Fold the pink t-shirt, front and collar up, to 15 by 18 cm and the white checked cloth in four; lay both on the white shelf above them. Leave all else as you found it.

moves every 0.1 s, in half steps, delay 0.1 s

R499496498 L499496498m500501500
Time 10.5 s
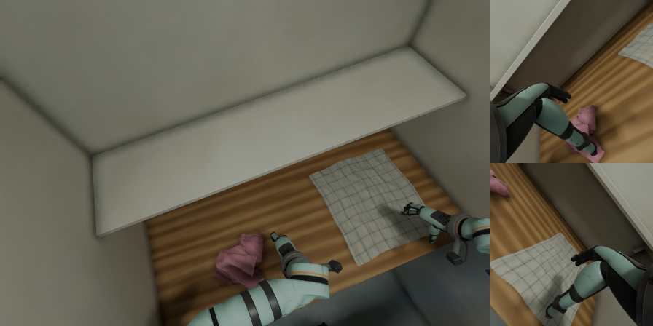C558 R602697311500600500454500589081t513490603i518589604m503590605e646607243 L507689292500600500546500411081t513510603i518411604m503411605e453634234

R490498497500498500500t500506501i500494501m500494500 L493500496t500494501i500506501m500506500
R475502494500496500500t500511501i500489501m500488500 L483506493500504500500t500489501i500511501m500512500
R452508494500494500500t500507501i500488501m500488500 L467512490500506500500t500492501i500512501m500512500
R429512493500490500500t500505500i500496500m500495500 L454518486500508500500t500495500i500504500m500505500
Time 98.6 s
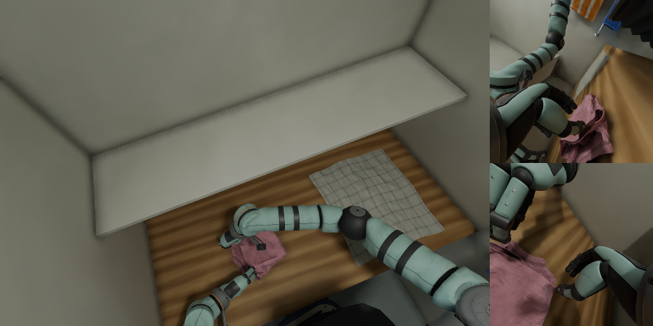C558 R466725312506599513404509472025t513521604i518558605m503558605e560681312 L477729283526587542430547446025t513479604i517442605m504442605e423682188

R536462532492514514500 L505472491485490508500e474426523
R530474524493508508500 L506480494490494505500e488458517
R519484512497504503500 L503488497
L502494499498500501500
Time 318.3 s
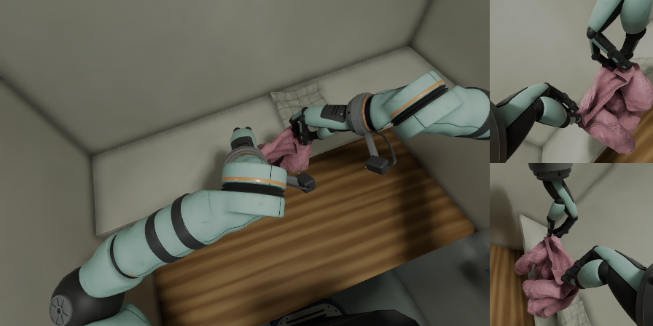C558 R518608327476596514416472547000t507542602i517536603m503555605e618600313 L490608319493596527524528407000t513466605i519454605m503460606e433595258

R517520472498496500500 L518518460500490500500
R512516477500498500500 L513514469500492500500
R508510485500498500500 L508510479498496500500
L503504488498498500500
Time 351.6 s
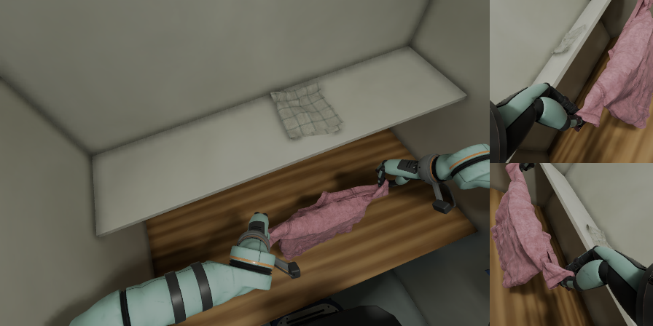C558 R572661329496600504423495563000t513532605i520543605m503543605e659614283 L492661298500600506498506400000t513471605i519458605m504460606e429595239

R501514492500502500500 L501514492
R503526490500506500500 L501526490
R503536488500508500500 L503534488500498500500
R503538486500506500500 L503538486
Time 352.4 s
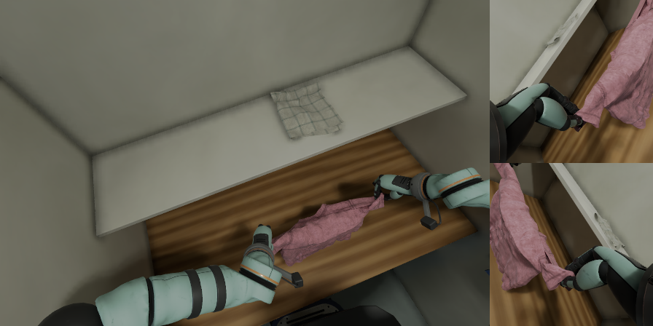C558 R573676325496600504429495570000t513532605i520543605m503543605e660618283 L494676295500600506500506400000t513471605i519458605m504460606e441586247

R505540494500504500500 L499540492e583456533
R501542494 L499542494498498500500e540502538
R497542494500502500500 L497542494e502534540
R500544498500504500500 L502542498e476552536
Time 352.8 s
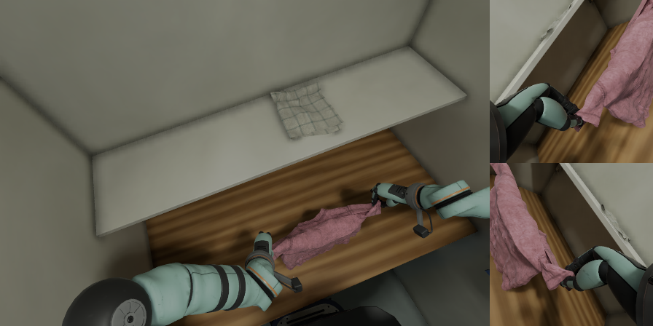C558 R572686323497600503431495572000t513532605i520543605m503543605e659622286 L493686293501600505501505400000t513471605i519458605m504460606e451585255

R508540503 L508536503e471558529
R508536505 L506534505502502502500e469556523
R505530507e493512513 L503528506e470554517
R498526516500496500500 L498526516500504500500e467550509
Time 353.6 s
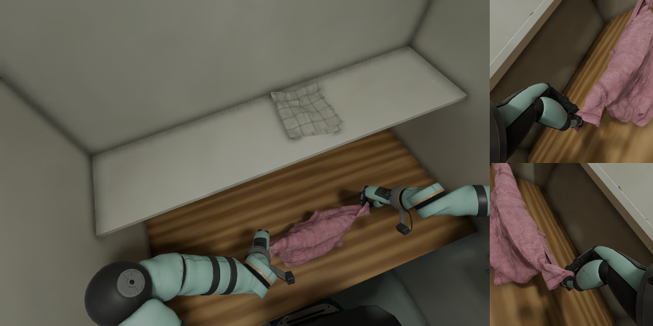C558 R571700332496600504429495570000t513532605i520543605m503543605e654630294 L491700302500600504497504400000t513471605i519458605m504460606e439606261

R482522536500496500500 L482520536502504500500
R484520535500496500500 L485522533500504498500
R487520533502494500500 L487524531500506500500
R487522531502494500500 L487524531502506500500
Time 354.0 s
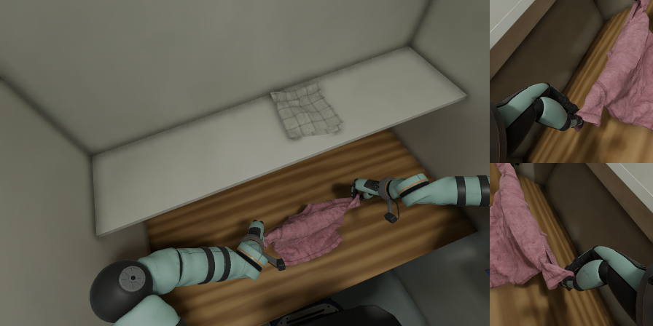C558 R567706341496600503426495568000t513532605i520543605m503543605e649634299 L487706311500600504493504400000t513471605i519458605m504460606e438611263

R487524529502494500500 L487522529502506500500
R487524529500494500500 L487524529500508500500
R487522529500494500500 L485524529500508500500
R487522529502494500500 L485524529500506500500e503520510
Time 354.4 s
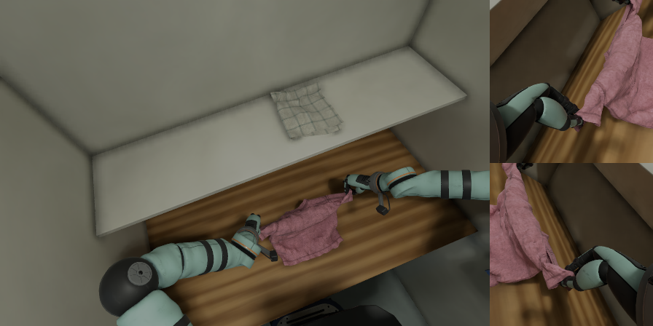C558 R564712348496600503423495564000t513532605i520543605m503543605e644637304 L484712318500600505488504401000t513471605i519458605m504460606e438616265

R487522529502494500500 L487522529502506498500e507522513
R487522529500494500500 L487522529502506498500
R485524529500492500500 L487524529500506500500
R485524529502492500500 L485524527500506500500
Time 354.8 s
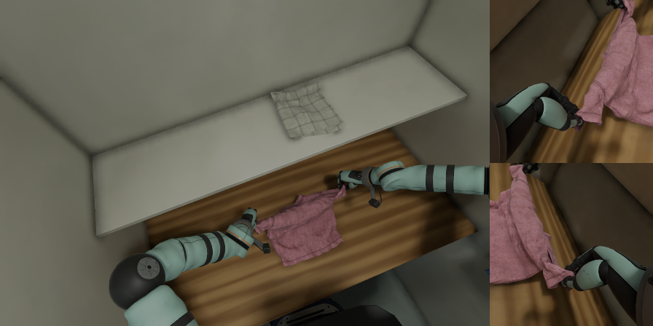C558 R561718355496600503420495560000t513532605i520543605m503543605e637640308 L481718325501600504483505402000t513471605i519458605m504460606e440620267

R487524529502494500500 L485524529502508500500
R487524527500494500500 L487524529502508500500
R485522529500494500500 L487522529500506500500
R487522529502492500500 L487522529500506500500
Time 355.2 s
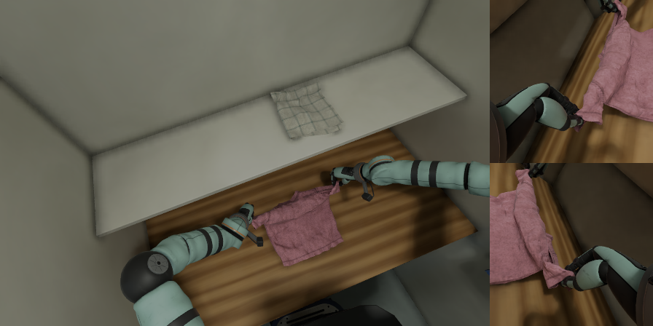C558 R557725363496600502417495555000t513532605i520543605m502543605e630643311 L478725333501600504477505403000t514471605i519458605m504460606e441626270

R489522529502492500500 L487524529502506500500
R487522529502494500500 L487524529502508500500
R487524527502494500500 L487524527500508500500
R487526527502492500500 L487524527502506500500
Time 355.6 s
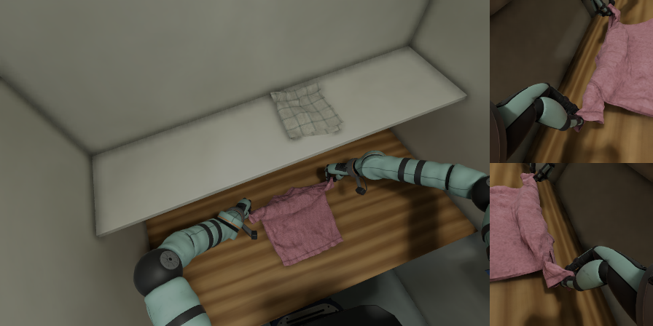C558 R555730369495600502414495551000t513532605i520543605m502543605e624653312 L475730339502600504472505404000t514471605i519458605m504460606e444633272

R487524527502490500500 L487524527504508500500
R487524525502490502500 L489524527504508498500
R490522523504492504500 L489522525504508498500
R492516517504494504500 L492516517504508498500
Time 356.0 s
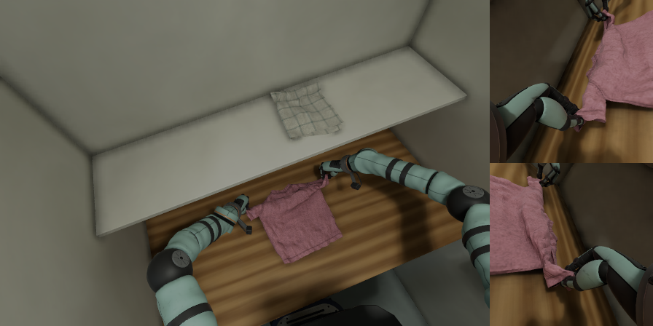C558 R552737376493600503411492544000t513533605i520543605m502543605e615664311 L473737346503600507466507406000t514471605i519458605m504460606e446641273

R495510510504496502500 L497510510
R498504502502498500500 L498504504502502500500
hold
L500496496502500500500
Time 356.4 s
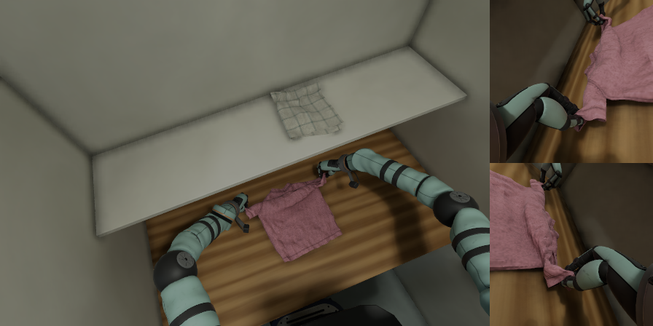C558 R551738377492600503410491543000t513533605i520543605m502543605e612667311 L472738347503600508464508407000t514471605i519458605m504461606e446645273

L500496496
hold
hold
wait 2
R502494496
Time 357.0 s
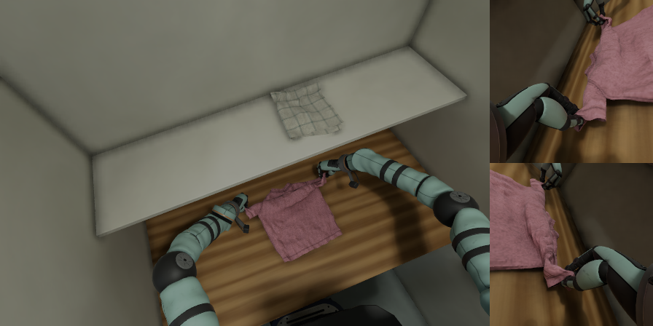C558 R552738377492600504410491543000t513533605i520543605m502543605e612667311 L472738347503600508464509407000t514471605i519458605m504461606e446645273

hold
hold
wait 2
R500502496 L500502496
R501508494 L503508494
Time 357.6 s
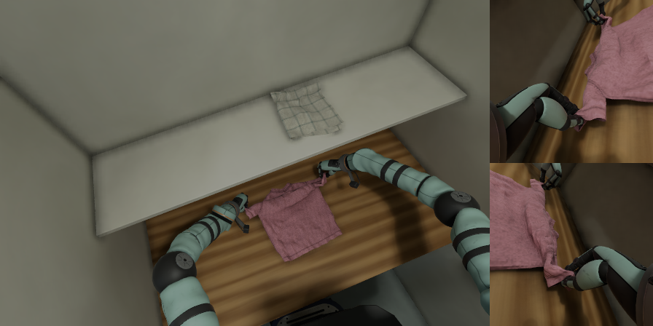C558 R552738377492600504410491543000t513533605i520543605m502543605e612667310 L472738347503600508464509407000t514471605i519458605m504461606e446645273

R503512490 L505514490
R505518486 L505518488
R506520483 L504518484500502500500
R508516483 L504516482
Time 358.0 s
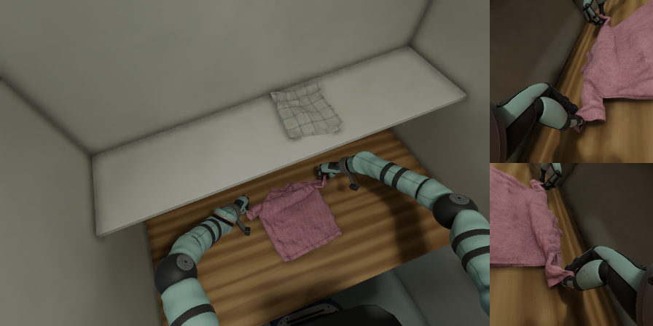C558 R553743375492600504410491543000t513533605i520543605m502543605e613670309 L473743346503600508464509407000t514471605i519458605m504461606e445649272

R505510486e504504500 L503510486
R503506490 L503506490
R503500494 L501502494
hold
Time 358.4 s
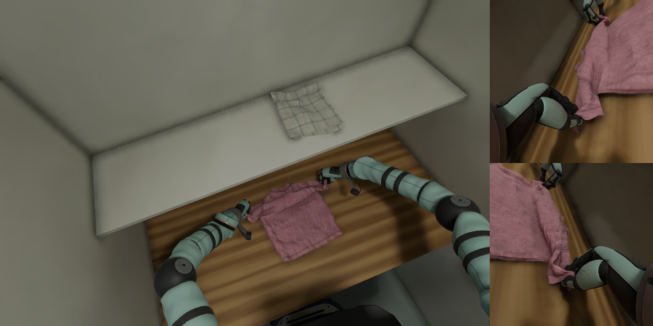C558 R554745373492600504410491543000t513533605i520543605m502543605e614670309 L474745343503600508463508407000t514471605i519458605m504461606e444651271

hold
R503498494
R505498494t502520491i496491495m501496497
R509498493t501503497i498503499m501507500
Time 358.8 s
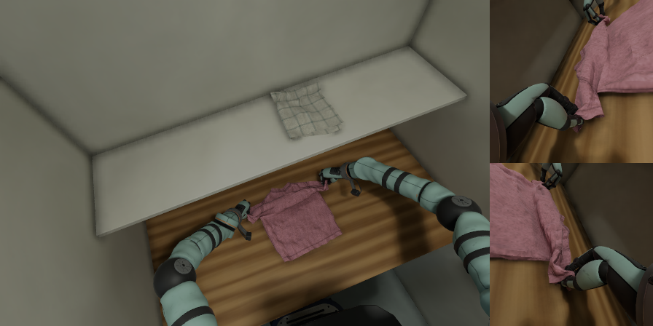C558 R554746373492600504410491543000t512533605i519544605m503544605e615670309 L474745343503600508463508407000t514471605i519458605m504461606e444651271

R515498492t500487499i499516500m501515500
R517496492t501482500i499518500
R513494493t500483500i499517500m500514500
R509494495t500491500i499507500m500507500
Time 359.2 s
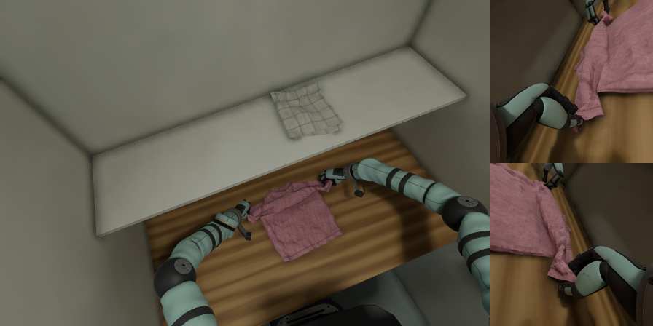C558 R557746372492600504410491543029t512519604i518561605m503559605e618670308 L474745343503600508463508407000t514471605i519458605m504461606e444651271

R507494495t500497500i500502500
hold
hold
hold
R500488498
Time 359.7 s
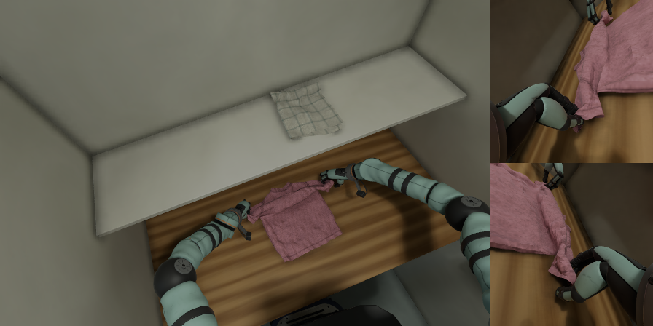C558 R558745372492600504410491543035t512515604i518563605m503563605e619670308 L474745343503600508463508407000t514471605i519458605m504461606e444651271

R502478498
R504468496
R505460492500498500500
R501458488500496500500
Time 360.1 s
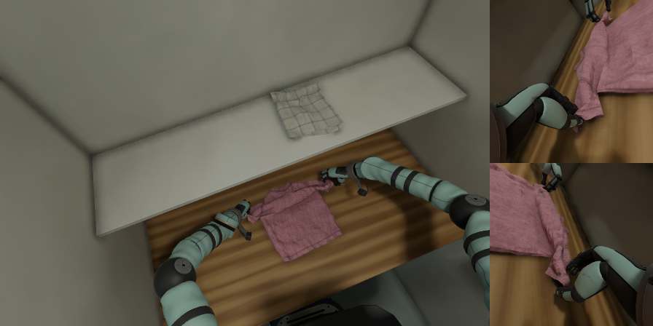C558 R559741371492600504410491543035t512515604i518563605m503563605e623666309 L474745343503600508463508407000t514471605i519458605m504461606e444651271

R497460486500494498500
R496462481498492498500
R494464477498492498500
R492472479
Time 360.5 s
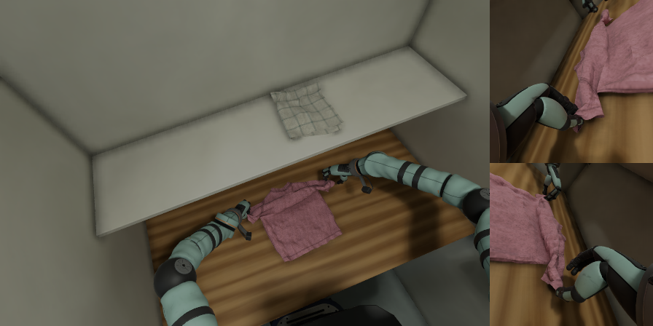C558 R558733368493600503408492538035t512515604i518563605m503563605e627659309 L474745343503600508463508407000t514471605i519458605m504461606e444651271

R493482485500498500500
R497490492
hold
hold
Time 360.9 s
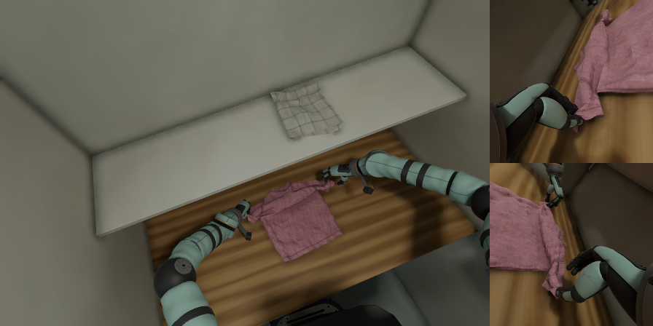C558 R558730366493600503407493537035t512515604i518563605m503563605e628658309 L474745343503600508463508407000t514471605i519458605m504461606e444651271

R493494487500498500500t500504500i500497500m500498500e496492504
R485490472500494500500t500506500i500495500m500495500
R472486457498492500500t500502500i500498500m500498500
R464484444498492498500t501506499i500496499m500499500
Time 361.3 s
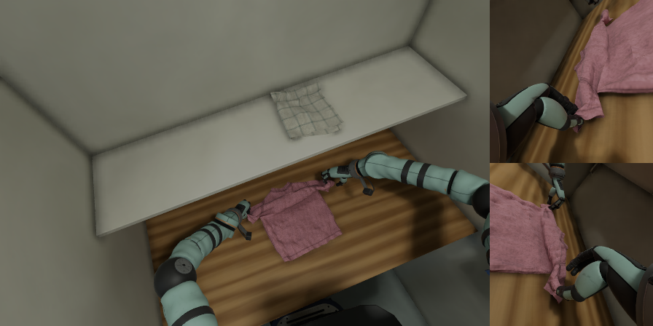C558 R555729362493600502406493534028t512519605i518560605m503560605e629655310 L474745343503600508463508407000t514471605i519458605m504461606e444651271

R460486438500490498500t500501500i500498500m500498500
R460488440500490500500t501506499i500496500
R458490439498490500500t501512497i500492498m500495499
R458492439498490500500t500499500i500501500m500499500e479482512
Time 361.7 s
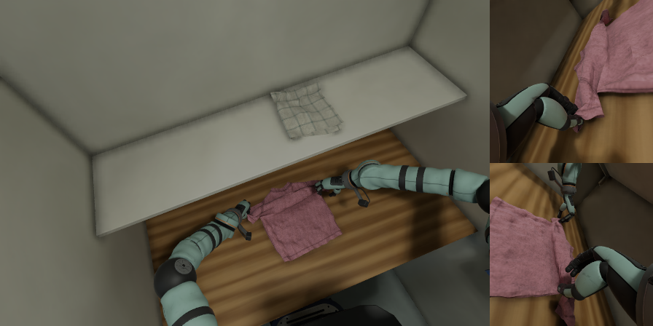C558 R546727349494600502404494527021t513524604i518556605m503558605e627650312 L474745343503600508463508407000t514471605i519458605m504461606e444651271

R458494439500490498500m500501500
R458494439500490498500
R456496441498490500500
R454498441498490500500
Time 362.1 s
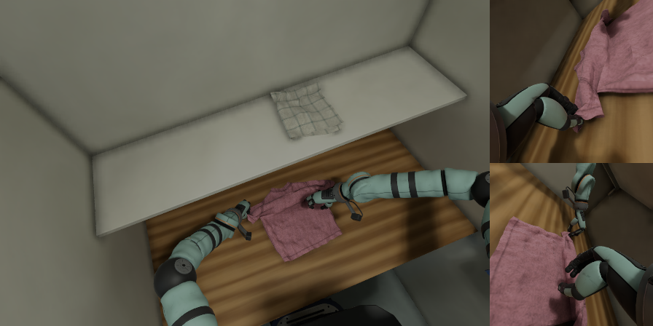C558 R537726337495600501402495520023t513522604i518558605m503558605e622647314 L474745343503600508463508407000t514471605i519458605m504461606e444651271

R456502439500492500500
R456504439500492500500
R454506441500492498500
R454510441500492498500
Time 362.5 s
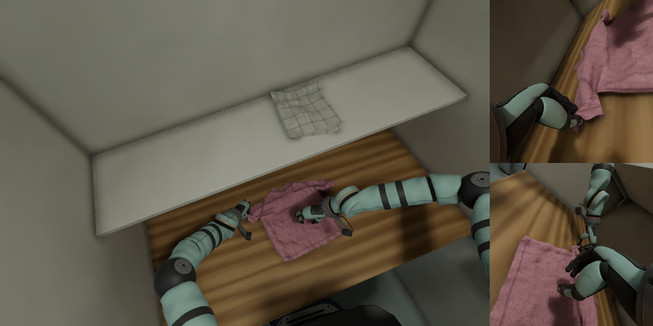C558 R526728322496600500401496513024t513521604i518558605m503558605e616652315 L474745343503600508463508407000t514471605i519458605m504461606e444651271

R454512443500492500500
R455516445498492500500
R457518449500492500500
R459520453500494500500
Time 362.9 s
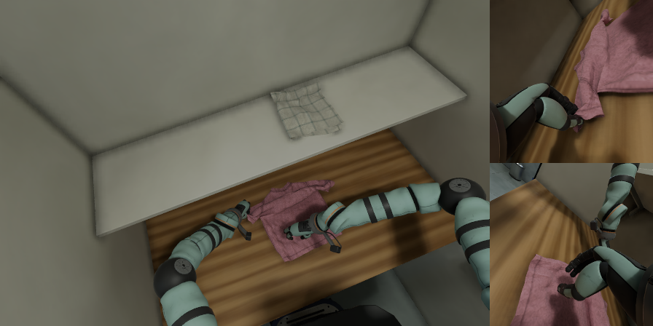C558 R516731312496600500400497507024t513521604i518558605m503558605e607659314 L474745343503600508463508407000t514471605i519458605m504461606e444651271

R462528458500494500500
R466534462500494500500
R475530473500496500500
R486518482
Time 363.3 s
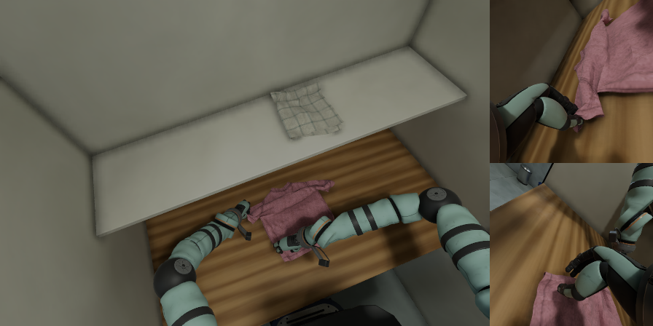C558 R508738303497600499400497503024t513521604i518558605m503558605e599667312 L474745343503600508463508407000t514471605i519458605m504461606e444651271

R495506491
R500500498
hold
hold
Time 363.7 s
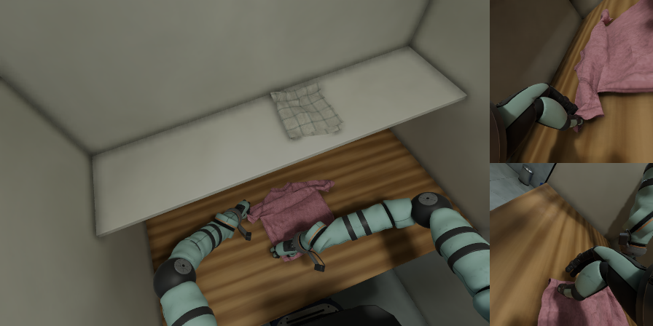C558 R507740302497600499400497502024t513521604i518558605m503558605e598668311 L474745343503600508463509407000t514471605i519458605m504461606e444651271

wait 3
R502498500
hold
R502498498
hold
hold
R498500498
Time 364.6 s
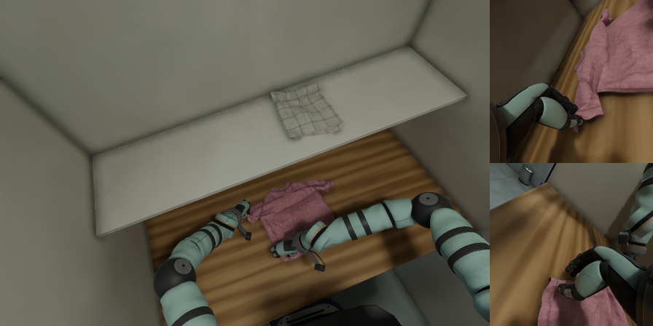C558 R507740302497600499400497502024t513521604i518558605m503558605e598668311 L474745343503600508463508407000t514471605i519458605m504461606e444651271

R498506498
R496512498502500500500
R496516498
R498518498
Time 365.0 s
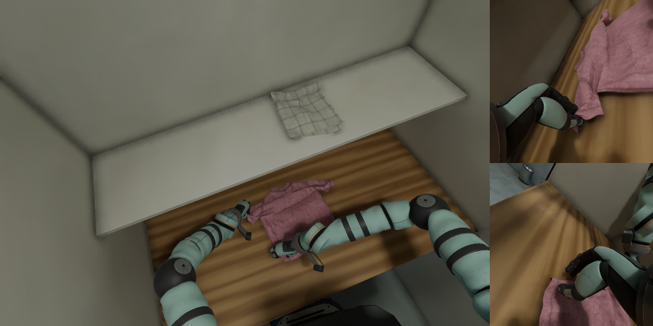C558 R506743302497600500400497502024t513521604i518558605m503558605e597671310 L474745343503600508463508407000t514471605i519458605m504461606e444651271

R500516498
R500512498
R500506498
hold
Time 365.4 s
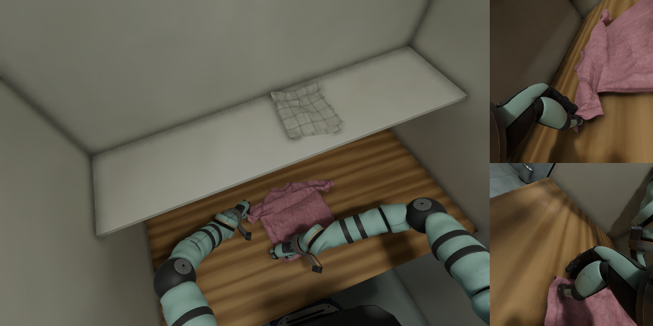C558 R506747302497600500400497502024t513521604i518558605m503558605e596673309 L474745343503600508463509407000t514471605i519458605m504461606e444651271

R502498498
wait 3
R500500498
R500502498t500499501
R502502498
R502504498
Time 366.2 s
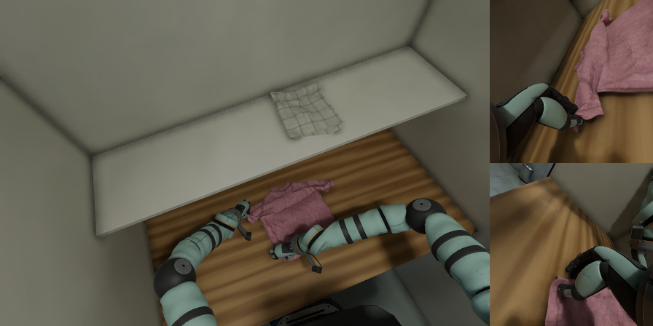C558 R506747302497600500400497502024t513521604i518558605m503558605e596673309 L474745343503600508463509407000t514471605i519458605m504461606e444651271

hold
hold
Rt500505500i500496500m500496500
hold
R502502498t500506500i500495500m500496500
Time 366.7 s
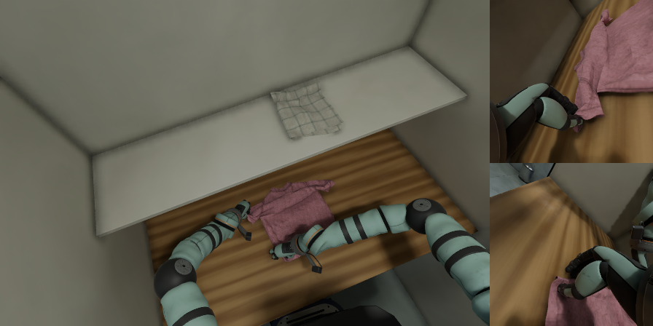C558 R506747302497600500400497502021t512522605i518556605m503556605e596673309 L474745343503600508463509407000t514471605i519458605m504461606e445651271

Rt500506499i500495500m500496500
Rt500506499i500495500m500496500
Rt500505500i500495500m500496500
R500502498i500495500m500496500
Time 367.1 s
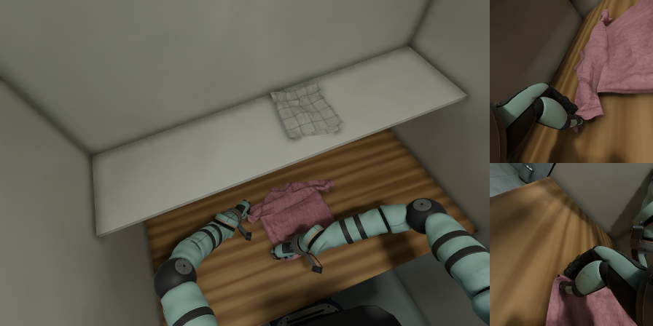C558 R506747302497600500400497502010t512528604i518550605m503551605e596673309 L474745343503600508463508407000t514471605i519458605m504461606e444651271

Rt500504500i500495500m500496500
Rt501505500i500495500m500495500
Rt501506500i500494500m500495500
Rt501506500i500494499m500495500
